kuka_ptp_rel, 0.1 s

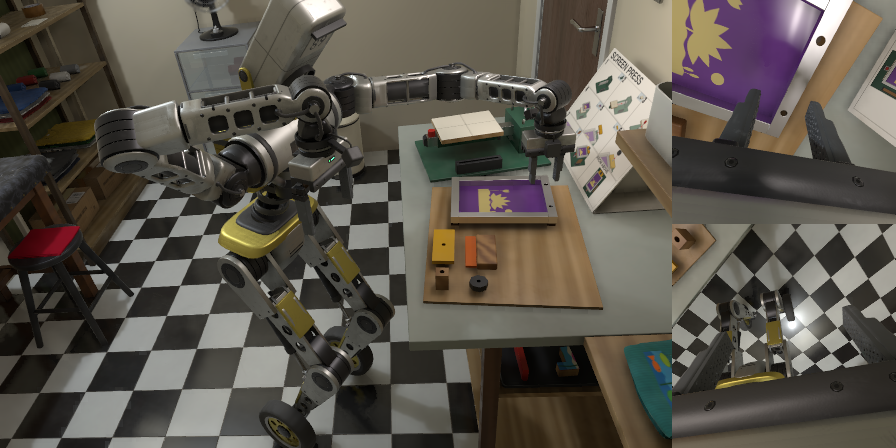R joints -15 134 43 113 137 -90 46, 331 -230 310, 0 0 -100, 0 -100 0, 110. L joints 85 44 -77 64 -97 96 -37, 553 338 104, 0 0 -100, 83 55 0, 46. Torso joints 346. Base. Camera 841 -836 836, -52 63 -58, 82 55 -13

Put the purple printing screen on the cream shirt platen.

L: PTP_REL {A1 0.24, A2 -1.68, A3 -0.25, A4 -2.67, A5 -0.16, A6 -0.15, A7 -3.67}
